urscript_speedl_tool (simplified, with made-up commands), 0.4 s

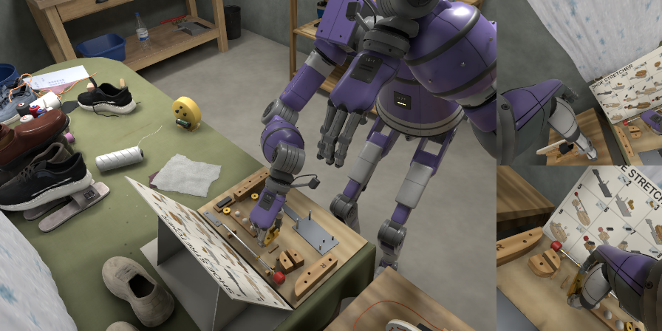R -5 806 585, 0 100 0, -65 0 -76, 30, tips 15 15 124, 15 77 125, 6 44 64, -10 42 57. L 131 388 478, 0 100 0, 67 0 74, 96, tips 15 12 123, 21 -106 124, 4 -106 125, -13 -107 122. Base. Camera 1595, -5 68 73, 100 8 0

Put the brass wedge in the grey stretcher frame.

right: speedl(in_tool([0.091, -0.079, -0.059, -0.01, 0.00, -1.20]), a=5)
right: rq_move(214)
right: set_thumb([0.000, 0.000, 0.000])
right: set_index([0.000, 0.000, 0.000])
right: set_middle([0.000, 0.000, 0.000])
right: set_ring([0.000, 0.000, 0.000])
left: speedl(in_tool([0.000, 0.000, 0.000, 0.00, 0.00, 0.00]), a=5)
left: rq_move(0)
left: set_thumb([0.000, 0.000, 0.000])
left: set_index([0.000, 0.000, 0.000])
left: set_middle([0.000, 0.000, 0.000])
left: set_ring([0.000, 0.000, 0.000])
set_base([0.000, 0.000, 0.000])
